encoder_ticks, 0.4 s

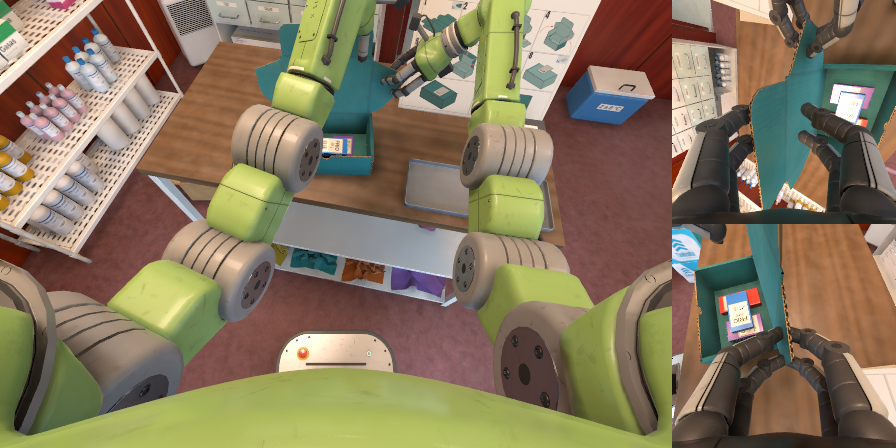R joints 10 47 39 21 84 -122 59, 719 -135 163, 19 64 -74, 96 -29 -1, 0, tips 19 -6 146, 18 7 146, -18 8 146, -18 -5 145. L joints -24 54 40 32 34 -126 62, 719 -38 258, 45 -2 -89, -89 4 -45, 37, tips 19 26 146, 18 -28 147, -18 -27 147, -18 26 146. Torso joints 620. Base. Head 0 63. Camera 100 -1 626, 45 0 -89, 0 -100 0
2156,2584,2497,2284,3005,664,2719,0,19,-6,146,18,7,146,-18,8,146,-18,-5,145,1776,2663,2501,2417,2438,620,2750,37,19,26,146,18,-28,147,-18,-27,147,-18,26,146,620,0,0,2048,2048,2764

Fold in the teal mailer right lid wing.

2156,2585,2494,2284,3001,668,2719,0,19,20,130,18,-26,123,-18,-28,122,-18,27,123,1751,2466,2682,2486,2496,509,2831,29,19,26,146,18,-24,146,-18,-26,146,-18,26,146,620,0,0,2048,2048,2764
